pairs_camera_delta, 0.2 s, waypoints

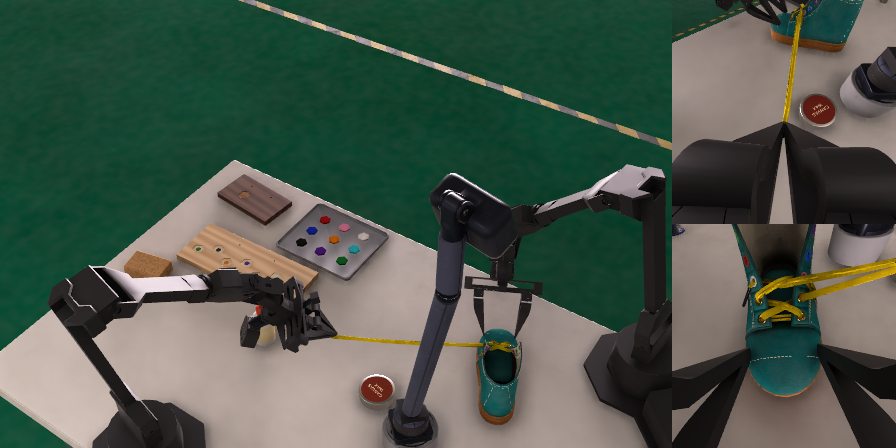R 320 210 1760, -9 99 -7, -99 -8 14, 57. L -11 204 1678, 71 47 53, 10 68 -73, 0. Camera 1413, -3 -73 -68

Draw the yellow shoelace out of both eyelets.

R: rotation rx=+0.3 ry=+0.3 rz=-0.2 grip=-1 | L: position x=-11 y=+0 z=+0 rotation rx=+0.1 ry=+0.0 rz=+0.3 grip=-1
